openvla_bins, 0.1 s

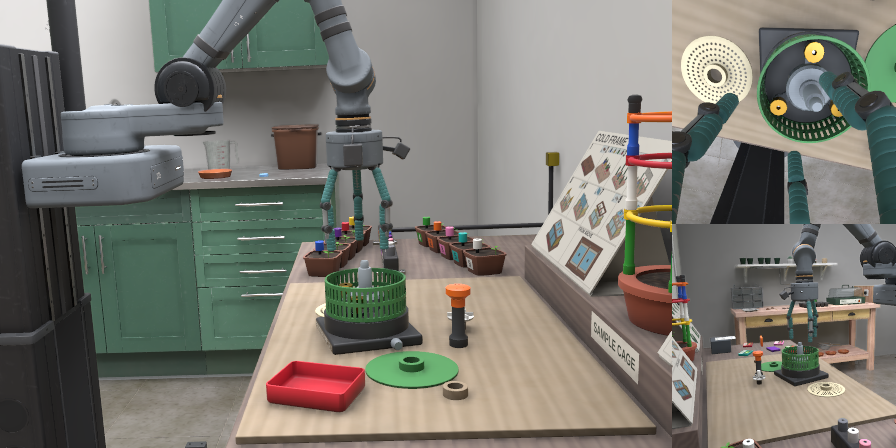R 40 31 1274, 5 98 18, 83 7 -55, 92. Base. Camera 439, -4 -98 -18

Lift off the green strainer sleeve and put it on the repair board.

129 132 121 128 128 128 184 128 128 128
